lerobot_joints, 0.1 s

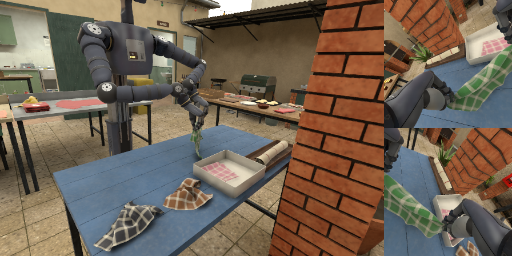R joints 41 14 -64 87 26 -62 28, 535 47 203, 0 0 -100, 81 58 0, 0, tips 13 40 125, 22 50 126, 6 49 125, -13 47 121, -27 49 109. L joints 53 58 -95 122 14 -77 103, 431 244 201, 0 0 -100, -94 -34 0, 0, tips 18 -41 125, 21 -53 126, 5 -47 125, -12 -47 121, -28 -49 109. Torso joints 923. Base. Camera 1105 -740 529, -57 75 -32, 79 62 4
{"right_j1.pos": 41.2, "right_j2.pos": 13.9, "right_j3.pos": -64.1, "right_j4.pos": 87.2, "right_j5.pos": 25.8, "right_j6.pos": -61.6, "right_j7.pos": 27.6, "right_grip.pos": 0, "right_thumb_x.pos": 13.4, "right_thumb_y.pos": 40.2, "right_thumb_z.pos": 125.0, "right_index_x.pos": 22.0, "right_index_y.pos": 50.5, "right_index_z.pos": 125.7, "right_middle_x.pos": 5.6, "right_middle_y.pos": 49.4, "right_middle_z.pos": 125.2, "right_ring_x.pos": -12.7, "right_ring_y.pos": 46.9, "right_ring_z.pos": 121.5, "right_little_x.pos": -27.2, "right_little_y.pos": 49.2, "right_little_z.pos": 109.1, "left_j1.pos": 53.0, "left_j2.pos": 57.7, "left_j3.pos": -95.0, "left_j4.pos": 122.3, "left_j5.pos": 14.3, "left_j6.pos": -76.6, "left_j7.pos": 102.5, "left_grip.pos": 0, "left_thumb_x.pos": 17.7, "left_thumb_y.pos": -41.1, "left_thumb_z.pos": 124.6, "left_index_x.pos": 21.2, "left_index_y.pos": -52.6, "left_index_z.pos": 126.3, "left_middle_x.pos": 5.3, "left_middle_y.pos": -46.8, "left_middle_z.pos": 124.5, "left_ring_x.pos": -12.3, "left_ring_y.pos": -47.1, "left_ring_z.pos": 121.5, "left_little_x.pos": -27.5, "left_little_y.pos": -49.5, "left_little_z.pos": 109.5, "t1.pos": 922.8, "forward.pos": 0.0, "left.pos": 0.0, "turn_left.pos": 0.0}

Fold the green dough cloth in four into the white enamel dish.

{"right_j1.pos": 37.9, "right_j2.pos": 16.3, "right_j3.pos": -64.5, "right_j4.pos": 91.1, "right_j5.pos": 23.0, "right_j6.pos": -61.6, "right_j7.pos": 29.7, "right_grip.pos": 0, "right_thumb_x.pos": 20.4, "right_thumb_y.pos": 82.5, "right_thumb_z.pos": 101.1, "right_index_x.pos": 18.0, "right_index_y.pos": 26.4, "right_index_z.pos": 113.5, "right_middle_x.pos": 4.9, "right_middle_y.pos": 37.5, "right_middle_z.pos": 118.8, "right_ring_x.pos": -12.7, "right_ring_y.pos": 46.6, "right_ring_z.pos": 121.5, "right_little_x.pos": -27.6, "right_little_y.pos": 49.5, "right_little_z.pos": 109.1, "left_j1.pos": 50.3, "left_j2.pos": 56.7, "left_j3.pos": -96.1, "left_j4.pos": 123.2, "left_j5.pos": 10.6, "left_j6.pos": -77.6, "left_j7.pos": 104.4, "left_grip.pos": 0, "left_thumb_x.pos": 20.7, "left_thumb_y.pos": -80.9, "left_thumb_z.pos": 101.6, "left_index_x.pos": 18.6, "left_index_y.pos": -26.5, "left_index_z.pos": 113.6, "left_middle_x.pos": 4.8, "left_middle_y.pos": -37.1, "left_middle_z.pos": 118.3, "left_ring_x.pos": -12.3, "left_ring_y.pos": -47.2, "left_ring_z.pos": 121.4, "left_little_x.pos": -27.6, "left_little_y.pos": -49.4, "left_little_z.pos": 109.5, "t1.pos": 922.9, "forward.pos": -0.1, "left.pos": 0.0, "turn_left.pos": 0.0}
